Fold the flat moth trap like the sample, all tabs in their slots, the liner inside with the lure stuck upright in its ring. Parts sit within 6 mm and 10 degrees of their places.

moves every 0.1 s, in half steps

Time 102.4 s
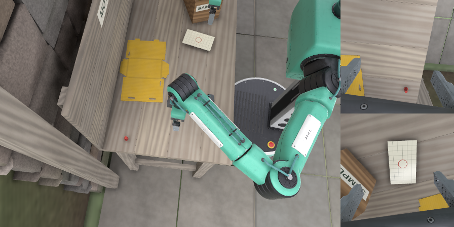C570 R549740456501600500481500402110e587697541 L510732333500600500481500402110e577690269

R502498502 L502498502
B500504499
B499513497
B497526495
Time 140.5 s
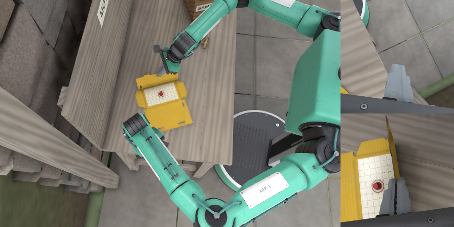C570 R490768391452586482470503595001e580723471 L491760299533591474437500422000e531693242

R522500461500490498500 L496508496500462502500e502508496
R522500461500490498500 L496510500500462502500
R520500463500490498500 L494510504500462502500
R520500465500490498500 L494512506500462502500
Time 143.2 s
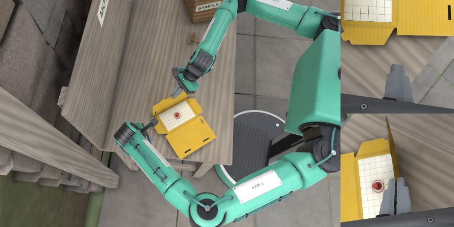C570 R507766363453581466445503584001e576725465 L483776321534592516544500410000e528702246

R515496479498494502500 L491520555500468502500
R511498485 L495516544500476502500
R508498492 L500508526500486502500
hold
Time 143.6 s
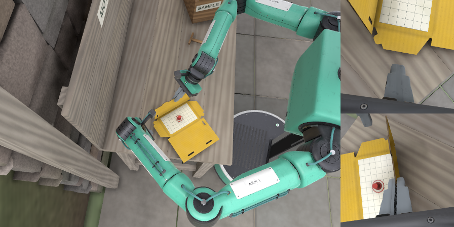C570 R508766360453581465444503582001e575725464 L482779329531593521556500417000e527704250

hold
L502498500500500500500
hold
hold
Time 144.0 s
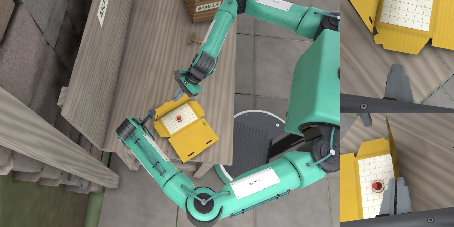C570 R508766360453581465444503582001e575725464 L481779328531593521557500418000e527704250

L502508504
L502518506
L505528512502502500500e491512521
L505532516
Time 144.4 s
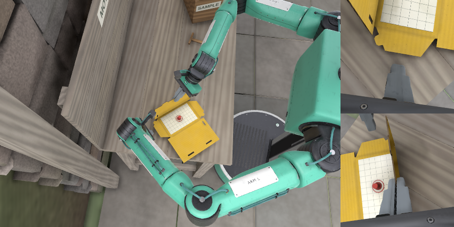C570 R508765360453581465444503582001e575725464 L482784330531592522556500417000e526706252

L509530520
L513524521
L517512519
L517502513
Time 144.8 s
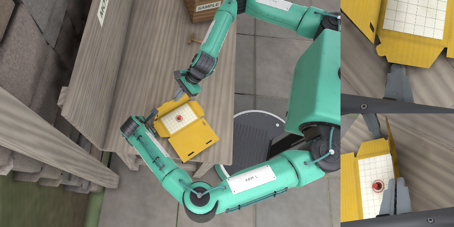C570 R508766360453581465444503582001e575725464 L484788334531592522556501417000e525708254

L511496509
L508494506
L506490504
L506486502
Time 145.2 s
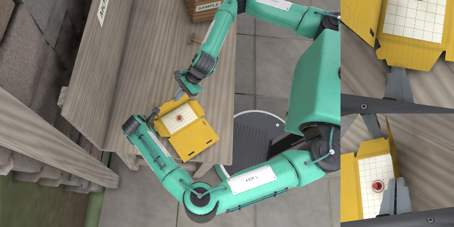C570 R508766360453581465443503582001e575725464 L485787335531593522556501417000e525708254

L508484502
L510482503502500498500
R498504498502500498500 L512484505504502496500
R496508496504500494500 L516488507506502492500
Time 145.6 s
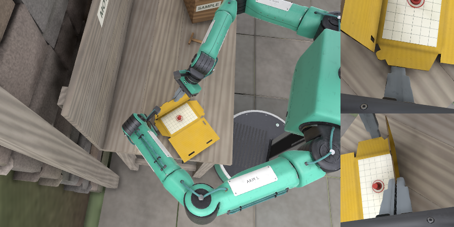C570 R508766360455582465443503582001e575725464 L487784335533592523555501417000e526707253

R494514494506500492500 L518498507509500483500
R492516494508500492500 L518506507511500479500
R496512494510502495500 L519504509511500481500
R502504494510502501500 L521498509511500485500
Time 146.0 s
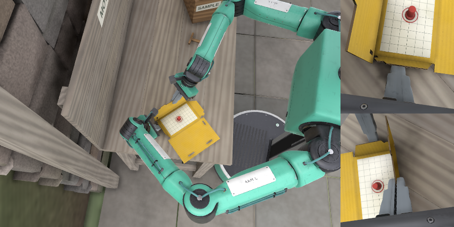C570 R507768359459586470443501582001e572724459 L490785337545584530555500417000e526711253

R506506494510502503500 L521496509507500490500
R504506496508502502500 L516498507506500492500
R502506498
R502506500502500500500 L504500502
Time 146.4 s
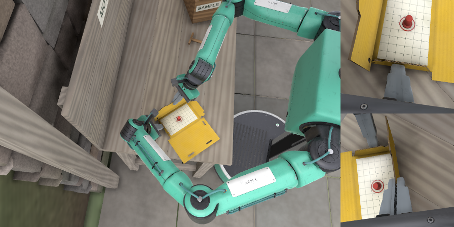C570 R507768358457586473443497582001e571723458 L492785338549581533555500417000e526713253

hold
hold
hold
R504506496508502502500
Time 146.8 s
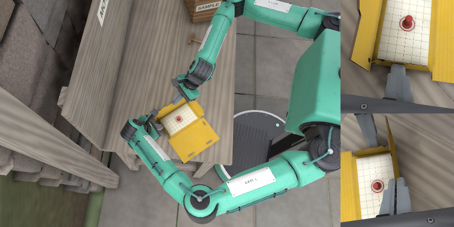C570 R507768358456586473443496582001e571723458 L493785338549581533555500417000e526713253

R507506490516502507500 L500498500
R511508485521500511500
R511508483523500513500
R513510483525502513500
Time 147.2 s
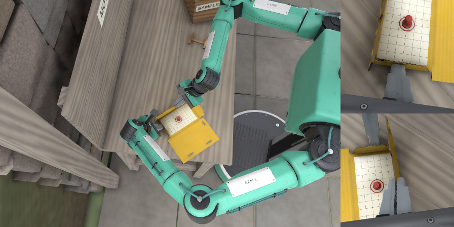C570 R509769355447584486445479581001e567720453 L492785337549581533555500417000e526713253

R513510483525502513500
R511510485523500511500
R509510489519500509500
R510510491516500507500
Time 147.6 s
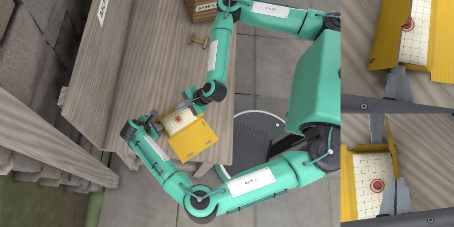C570 R511770351439579498448462577001e563718445 L492785337549581533555500417000e526713253

R510508491514500507500e486488469
R510508491514500505500 Le496498508
R508508492514500505500
R508510494514500505500
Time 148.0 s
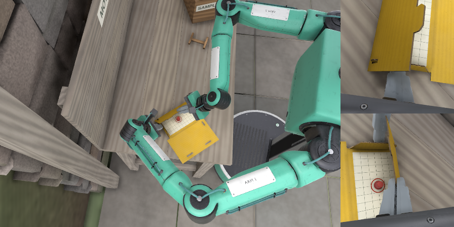C570 R513771349434575506451451572001e561715438 L492785337549581533556500417000e526713253

R508510494512500507500
R508508496510500505500
R506508496508500504500
R504506498506500500500
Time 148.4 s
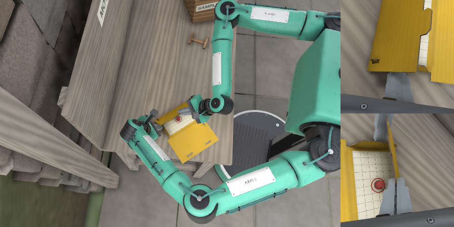C570 R513772348430571512454444568001e559715434 L492785338549581533555500417000e526713253

hold
hold
hold
L494494494
L483484489
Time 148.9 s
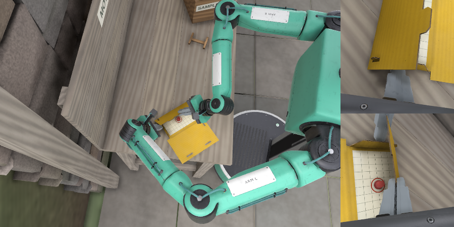C570 R514772348431571512454444569001e559715433 L491784337549581533555500417000e526713253

L477468483502500504500
L481454481507498510500
R502504502498500496500 L497444476511498515500
R500500504494500494500 L516438471513498519500
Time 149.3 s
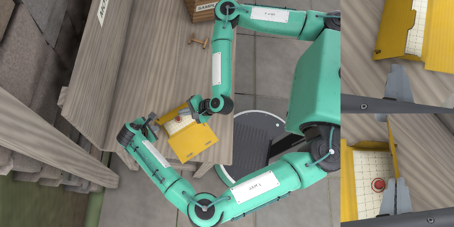C570 R513772348431572511453445570001e559715433 L489774332541583538556510418000e528709247

R498498508492498492500 L530446468513498519500e538472424
R497496510489498491500 L538456468511498517530
R497494512487500489500 L546462467511498515500
R497494510487500489500 L552466463511498515500
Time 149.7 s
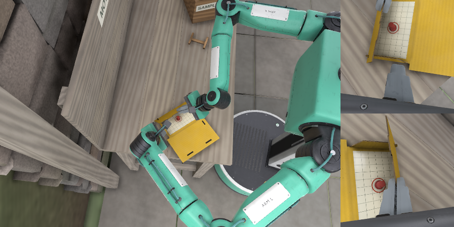C570 R512771350436576504450454573001e561716439 L497766325530584546555524420000e538704230

R498498508492500492500 L566472456513498517500
L577474451515496519500
L587480447517496519500
L589490451517498519500
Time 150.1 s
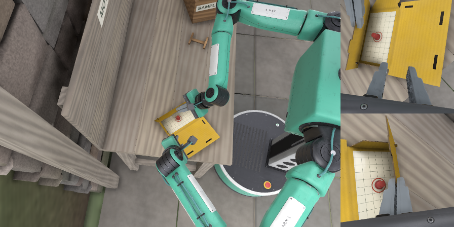C570 R512771350437577502449456574001e562716441 L513761314516581556552541425030e556705210

L594502457517498521500
L592516465517498523500
L589534475519498523500
L582548489519498523500
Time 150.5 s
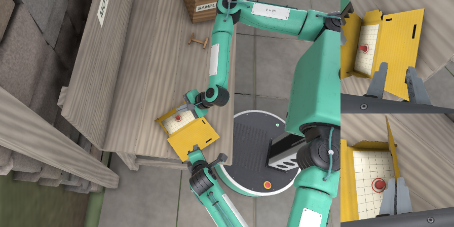C570 R512771351437577502449456574001e562716441 L532766307501574567545559433030e581706196

L560552505517496521500
L539548514513498515500
L519530513508500508500
hold
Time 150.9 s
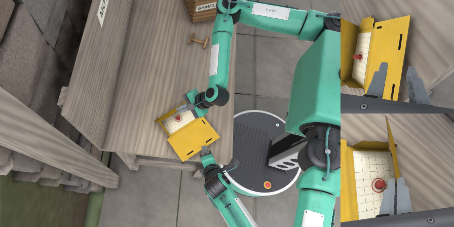C570 R512771351437577502449456574001e562716441 L539775309494568573540569439030e588707193

hold
hold
hold
L500514502
L496528506498498500500
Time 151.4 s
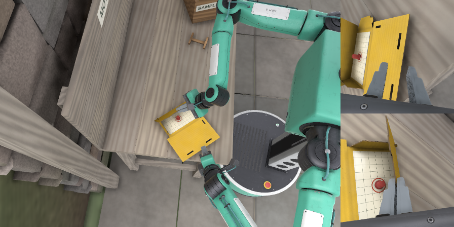C570 R512771351437577502449456574001e562716441 L539777309494568573540569439030e587707193

L491536515
L487532523500498498500
L484522527500498498500
L486508527
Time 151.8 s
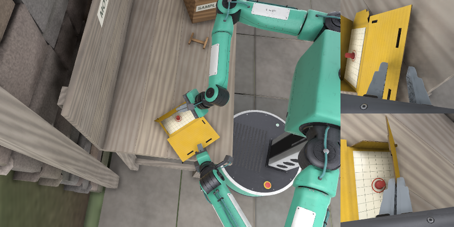C570 R512771351437577502449456574001e562716441 L535783313494569572541568439030e579709196

L489498519e469500514
L495492510
L498484506498500498500
R504502500502500498500 L502478504496500498500
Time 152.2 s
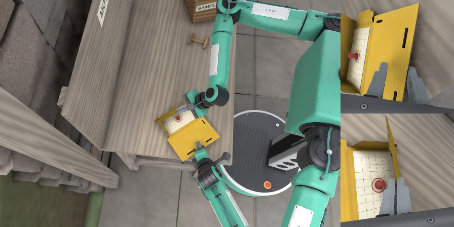C570 R512771351436577502449456574001e562716441 L534781315494569572542567439030e576709198

R508504496510500503500 L498472508
R511508489517500509500 L497472510502500502497
R511508487517500509500 L495472512
R509508489514500505500 L493470514500500502494
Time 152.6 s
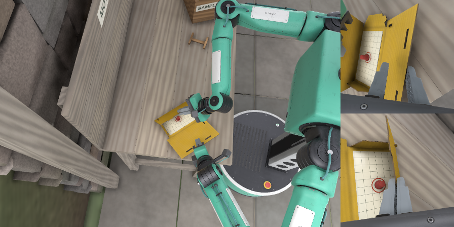C570 R513772349431572510453445569001e560715436 L533775317494569572542567439021e576708198

R506504496508500504500 L493470516496500500500
L493472518494500496495
L491472519494500496500
L489474519494500496500
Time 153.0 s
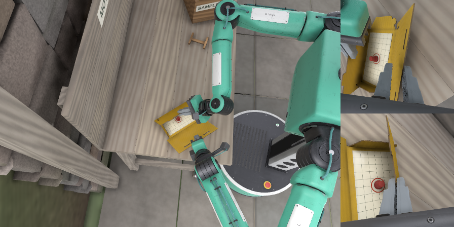C570 R513772348430571512454443568001e559715433 L531770321495572569543564436016e572707200

R504504500 L491480519496500496500
L493484516496500498500
L496490508
L500496502500500500484
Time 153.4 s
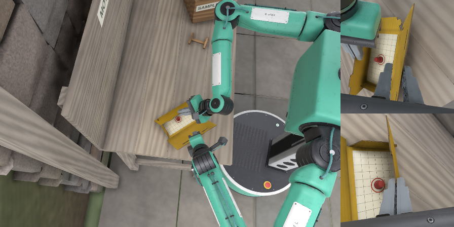C570 R513772348431571512454444568001e559715433 L529767323496574567544562434016e567707202

L504502496
L506506494
hold
hold
